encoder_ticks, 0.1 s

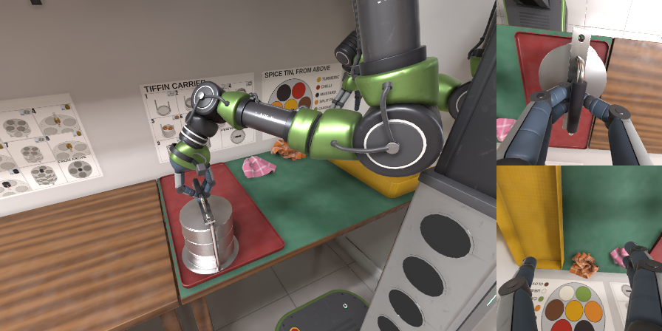R joints -17 -11 123 -44 -104 -94, 417 -203 294, 18 0 -98, -17 99 -3, 126, tips 0 -75 146, 12 74 147, -12 74 147. L joints 33 -26 122 -34 -76 -120, 259 407 213, -1 -1 -100, -2 100 -1, 0, tips 0 -1 139, 12 -1 143, -12 -1 143. Torso joints 828. Base. Camera -228 466 570, 80 -33 -50, -40 -92 -4
1852,1927,3451,1543,865,983,126,0,-75,146,12,74,147,-12,74,147,2423,1756,3439,1660,1181,686,0,0,-1,139,12,-1,143,-12,-1,143,828,0,0,2048

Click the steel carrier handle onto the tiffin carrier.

1852,1927,3451,1543,865,983,126,0,-75,146,12,74,147,-12,74,147,2423,1756,3442,1660,1179,684,0,0,-14,131,12,12,136,-12,12,136,828,0,0,2048
